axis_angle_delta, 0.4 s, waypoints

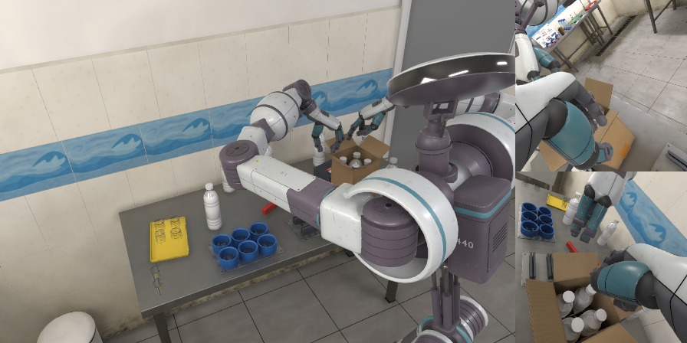R 499 -445 1139, 0 0 -100, 83 55 0, 0, tips 49 100 117, 40 140 148, 7 49 91. L 569 -264 1139, 0 -1 -100, 71 71 -1, 29, tips 21 -33 153, 29 -83 155, 5 -82 155. Base. Camera -284 819 1942, 64 -54 -55, -67 -74 -5

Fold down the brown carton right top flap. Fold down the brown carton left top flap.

right position: -0.5 -1.4 0.0; rotation: 0.89 -0.46 0.00 1.7; thumb: -0.5 -0.5 0.1; index: 0.0 -0.4 0.1; middle: 0.1 0.1 -1.1
left position: 0.4 -0.5 0.0; rotation: -0.15 0.08 0.99 3.3; gripper: 3.3; thumb: 0.0 0.3 0.0; index: 0.0 -0.3 0.0; middle: 0.0 -0.3 0.0
base: 0.0 0.0 0.0
